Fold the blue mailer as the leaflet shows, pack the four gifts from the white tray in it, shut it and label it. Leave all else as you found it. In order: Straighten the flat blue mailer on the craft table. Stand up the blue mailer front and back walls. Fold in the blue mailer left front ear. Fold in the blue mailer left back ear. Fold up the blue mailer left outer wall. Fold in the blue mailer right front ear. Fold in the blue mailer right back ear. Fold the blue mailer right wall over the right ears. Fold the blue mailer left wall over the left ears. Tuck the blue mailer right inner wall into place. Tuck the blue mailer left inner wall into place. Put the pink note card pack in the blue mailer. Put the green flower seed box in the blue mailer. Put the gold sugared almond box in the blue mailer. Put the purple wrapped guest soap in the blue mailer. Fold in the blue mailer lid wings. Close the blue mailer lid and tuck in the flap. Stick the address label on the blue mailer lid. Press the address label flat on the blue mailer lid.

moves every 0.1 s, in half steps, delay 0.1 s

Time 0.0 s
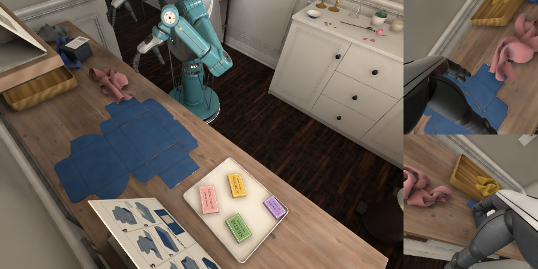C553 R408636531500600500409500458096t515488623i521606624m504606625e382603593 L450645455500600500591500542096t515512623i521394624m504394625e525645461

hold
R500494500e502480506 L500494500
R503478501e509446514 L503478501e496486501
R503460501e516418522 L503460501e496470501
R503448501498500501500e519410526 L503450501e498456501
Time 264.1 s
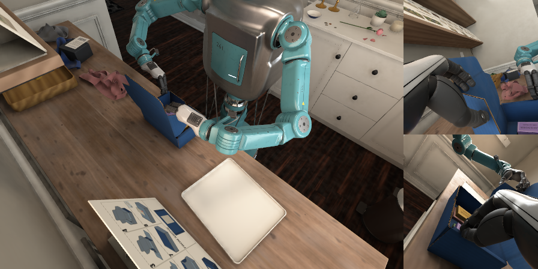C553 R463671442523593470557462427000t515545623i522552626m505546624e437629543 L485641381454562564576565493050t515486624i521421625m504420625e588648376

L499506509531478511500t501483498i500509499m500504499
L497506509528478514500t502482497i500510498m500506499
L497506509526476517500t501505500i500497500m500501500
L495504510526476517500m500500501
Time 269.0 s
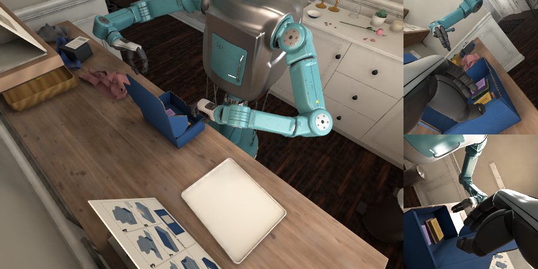C553 R440640441529579445588455481027t515526624i521568626m504568625e433625531 L504667400471593524571538440020t516472625i521436625m504436625e603645376

R460458481478474509500t500493500i500507500m500507500 Lt500495500i500505500m500505500
R457472470482478508500t500497500i500503500m500502500 Li500505500m500505500
R455496449487486506500t500492500i500507500m500507500 Lt499495500i500505500m500505500
R465510450495492504500t500493500i500506500m500506500 Lt499495500i500505500m500505500
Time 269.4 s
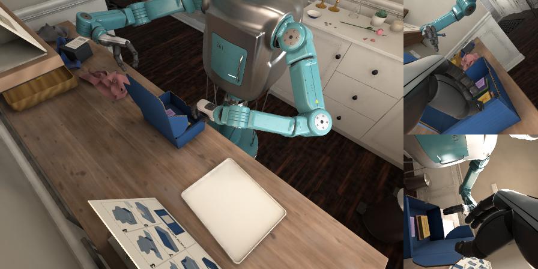C553 R431635434534572440591459502039t515520625i521574626m504574625e432622515 L504667400471593524571538440009t515467625i521442625m504443625e603645376

R483508472499498503500 Lt500495500i500505500m500505500
Lt500495500i500506500m500505500
Lt500495500i500505500m500504500
Lt500495500
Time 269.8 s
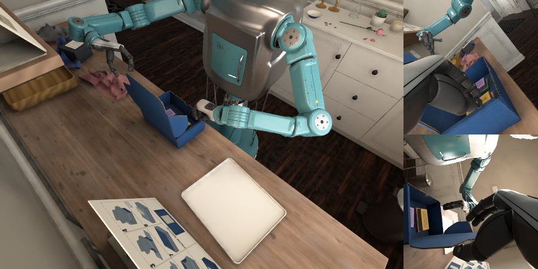C553 R429635431534572439591460503049t514515624i521579626m504579625e432620509 L504667400471593524571538440000t515461625i521448626m504449626e603645376

Lt501492498i499507498m500503499
Lt502484494i499512495m500505497
Lt502479491i499514493m500507496
Lt503477489i498516492m501507496
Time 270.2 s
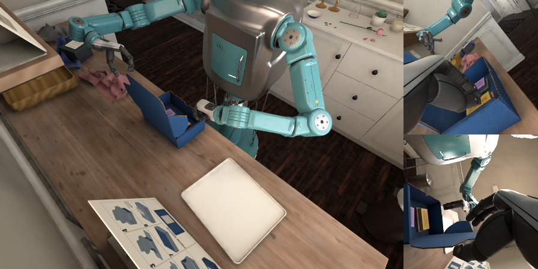C553 R429635431534572439591460503050t514514624i521579626m504579625e432621509 L504667400471593524571538440000t515457624i523450625m504451624e603645376

Lt504474487i496518491m501508496
Lt505472485i495518490m501508495
R501502497 Li496519490
R505512488 L503506501t505474486
R511524475502500499500 L507516502499498498500
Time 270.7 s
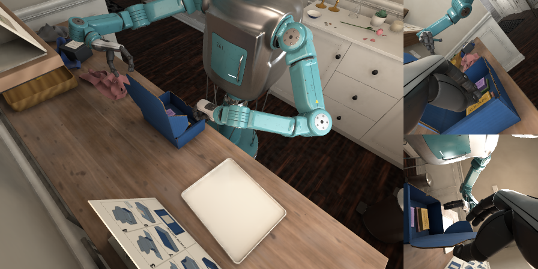C553 R429636430534572439591460503050t514514624i521579626m504579625e432621509 L505667400471593524571538440000t513453622i521451625m504452624e603645376

R514530470504498499500 L507524502
R513532469 L503526501t506475487
R513532469501498497500 L500518500
R514530470503500497500t501501500i500499500m500499500 Li498520490
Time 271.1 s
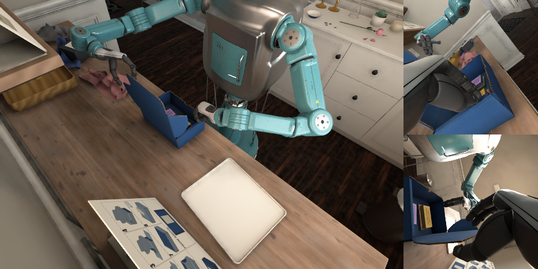C553 R432643424535573441591458503050t514514624i521579626m504579625e434623502 L506670401471593524571538441000t513452622i521450625m504451624e605646377

R508520481511508494500 Lt506476487
R506504492521516493500t500503500i500498500m500498500e494498514
R504496501527520492500t500505500i500497500m500499500
R503494501527520492500t500502500m500498500
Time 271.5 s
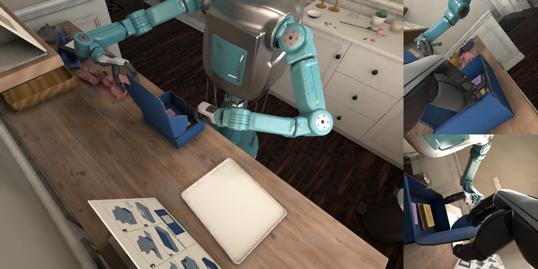C553 R434645422534578448589455489045t515517624i521577626m504577625e434623503 L506671401471593524571538441000t513452622i521450625m504451624e605646377

R504494501527520492500t500503500i500497500
R504496501527520492500t500501500i500499500m500498500
R507496502525522488500t500501500
R507496502524522484500t501500500
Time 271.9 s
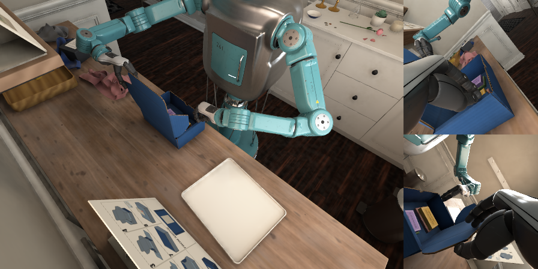C553 R435644422533585459582453467042t515518625i521575626m504576625e433622506 L506671401471593524571538441000t513452622i521450625m504451624e605646377

R507498502524520484500t501500500
R507498502524520484500
R509498501522522483500
R509498501519522481500m499499500
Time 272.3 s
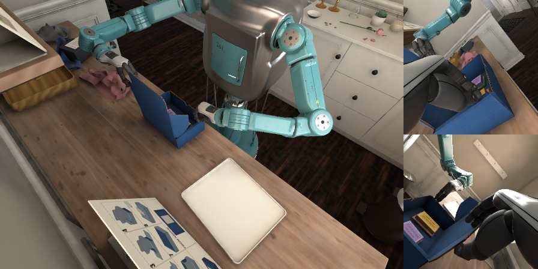C553 R437644423537587468570451447044t513517625i521575626m505575625e432623510 L505671401471593524571538441000t513452622i521450625m504451624e605646377

R509498501517522480500e497500524
R508498499517524480500t503503500
R510498499517526480500
R511500501515524481500t504504500
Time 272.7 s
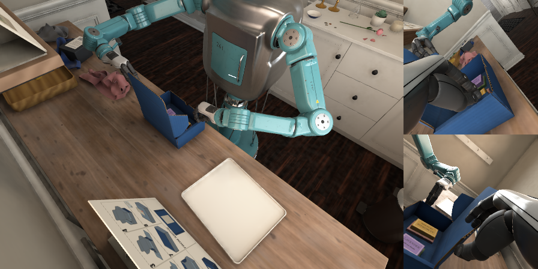C553 R439643423545585472552450431043t513517625i521575626m504575625e432623515 L506671401471593524571538441000t513452622i521450625m504451624e605646377

R506500500508516487500t504504499
R502500499504508492500t504502499i500502500m500502500
R503498497500508485500t504501499m500503500
R507496496498516475500
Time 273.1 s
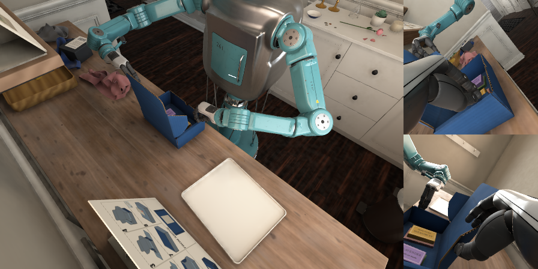C553 R441643423550582471541448425043t515518624i521576626m504576625e432625518 L506671401471593524571538441000t513452622i521450625m504451624e605646377

R507494496497520470500t504498500i500503500m499505500
R509492495496522468500i500502500m499504500
R509496495495522466500t504498501
R508500498493522466500
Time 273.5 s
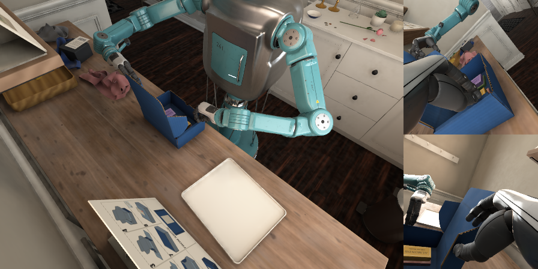C553 R443641422562568460516439422049t516515624i521578626m504579625e434630524 L506671401471593524571538441000t513452622i521450625m504451624e605646377

R508504499494524468500
R510504499492524469500t501502500i500499500m500499500e525546534
R510504497490524470500t499505500i500497500e532556530
R510506497486524471500t499509499i500494499m501497499e541564523
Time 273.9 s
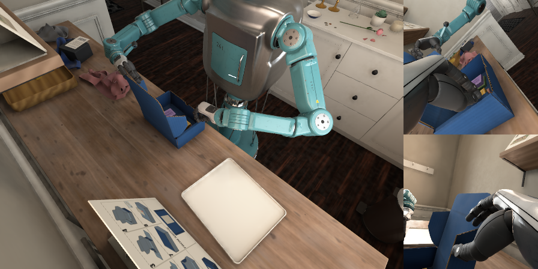C553 R445641421567550446489434425048t516515624i521577626m504579625e439639530 L505671401471593524571538441000t513452622i521450625m504451624e605646377

R508506498483524474500t500507499e550568520
R508506498482524476500i500498499e555568514
R511506494481526479500t500498500i500503500m500499500e558566511
R512506492479528481500t500498501i500503501m500499501e569568505
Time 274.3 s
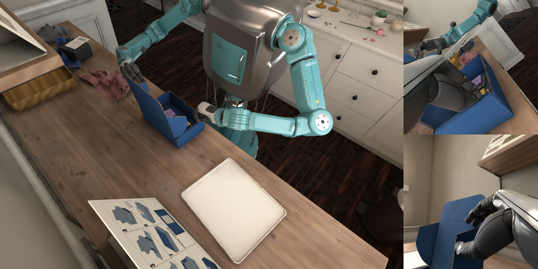C553 R447641421563531429465430438041t515520624i521574625m505577624e450653534 L505671401471593524571538441000t513452622i521450625m504451624e605646377

R510506493481530485500t500498501m500499501e577568499
R509506495481530487500e578562496
R507504496487520492500
hold
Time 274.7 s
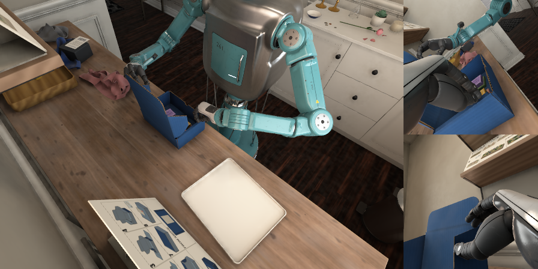C553 R448641419550516415448427456043t515518625i521576626m505576625e464665534 L505671401471593524571538441000t513452622i521450625m504451624e605646377

Rt501500500
R501502497500500500500
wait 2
R497498499506490506500
R494498500514478512500t501499500i500501500m499500500
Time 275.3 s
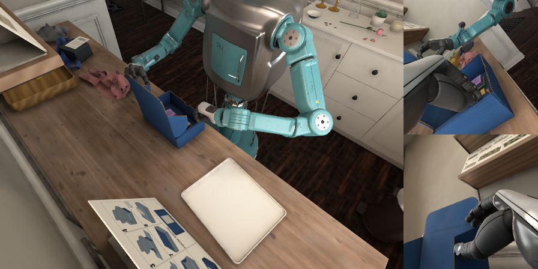C553 R448642419550516415448427456043t515518625i521576626m505576625e462664534 L505671401471593524571538441000t513452622i521450625m504451624e605646377

R488496502520474517500
R489496504520474517500m500501500
R489496504518474517500t500499500
R490498501518476517500i500501500m500502500
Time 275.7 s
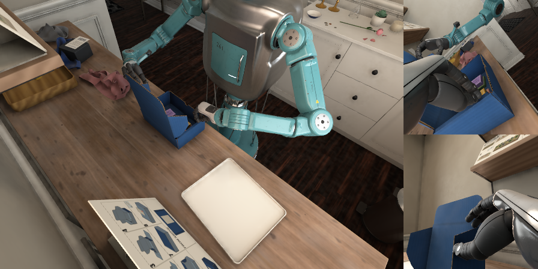C553 R447641420562533429466429438045t516517625i521577626m504576625e449653533 L505671401471593524571538441000t513452622i521450625m504451624e605646377

R490498501517476520500t500498500m500501500
R490498501515476520500i500502500m500502500
R492496501512478524500t500498499
R492496501510478526500t499498499m500502500
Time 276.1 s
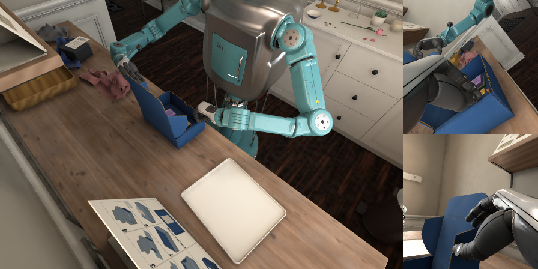C553 R445641421567550445488434426048t516515625i521578626m504578625e442645528 L505671401471593524571538441000t513452622i521450625m504451624e605646377

R491498499511478528500
R491498499508478527500t499498500i500502500m500502500e475460468
R491498499504478526500
R490498501500476525500
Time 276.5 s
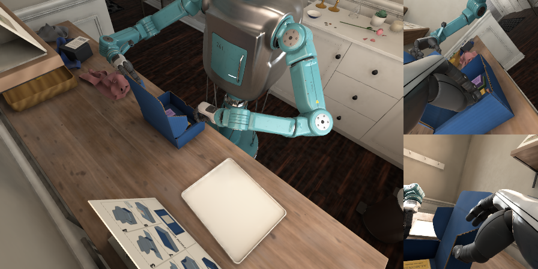C553 R443641422564566459513439422052t515513624i521579626m504580625e437637521 L505671401471593524571538441000t513452622i521450625m504451624e605646377

R492500501497474524500
R493500498497474524500i500502500m500501500
R493500498497474524500
R488494502497476522500m500501500
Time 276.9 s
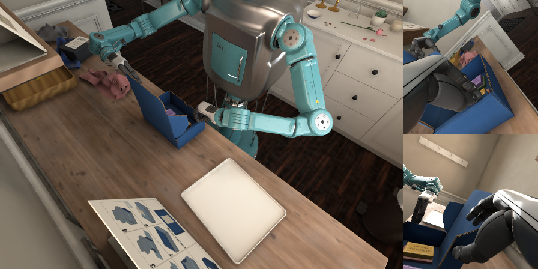C553 R442641423558576469538442428054t515512624i521581626m504581625e436632512 L505671401471593524571538441000t513452622i521450625m504451624e605646377

R468468517498484513500
R453448530500498506500t500498501i500502500m500502500
R472462526497516505500t500495501i500504500m500504500
R506492513494530506500t500498500i500502500m500502500
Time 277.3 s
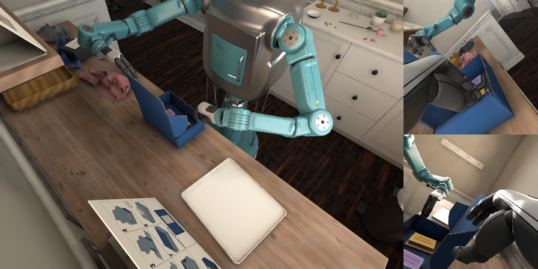C553 R435634427553580472548445432057t515511624i521583626m504582625e433627513 L505671401471593524571538441000t513452622i521450625m504451624e605646377

R528510504492536507500t501494500i500506500m500507500
R532510502490536507500t500497500i500503500m500504500e509520587
R532510502490536507500t500492500i500508500m500508500e510510583
R530510503490538507500t500497500i500503500m500503500
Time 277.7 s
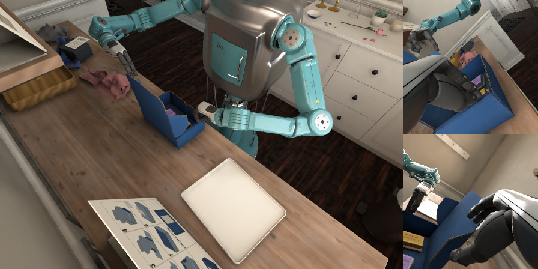C553 R440636427538581455533443425068t515506625i521588626m504588625e435631531 L505671401471593524571538441000t513452622i521450625m504451624e605646377

R530512501490538507500t500493500i500507500m500507500
R530512501490536507500t500496500i500503500m500503500
R530510501491534505500t500492500i500508500m500508500
R527508500491530505500t500493500i500507500m500507500
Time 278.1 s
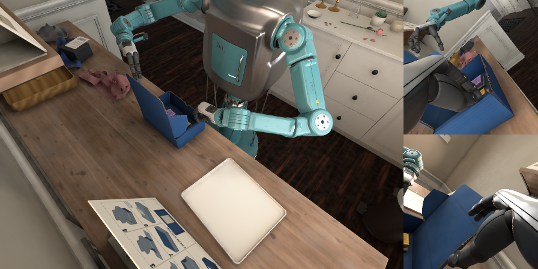C553 R445638427520579442516439422081t515499625i521595626m504595626e437629544 L505671401471593524571538441000t513452622i521450625m504451624e605646377

R527508500491526505500
R527508500491526505500t500494499i500505499m500507500e524544509
R525508498492528507500t500497499i500502499m500503499e539578496
R522500484489532506500t501496499i500504499m500504500
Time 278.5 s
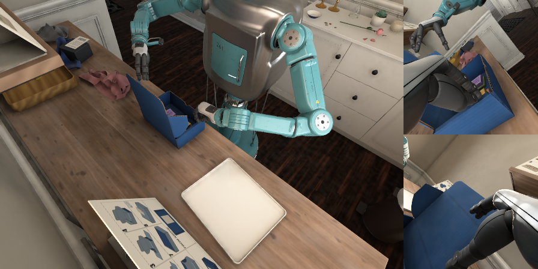C553 R451639427505576435503435424096t515490624i521603625m504604626e441637546 L505671401471593524571538441000t513452622i521450625m504451624e605646377

R522488470483534507500m500502500
R520480458480534509500t500499500
R519478454478532509500
R520478452475532508500
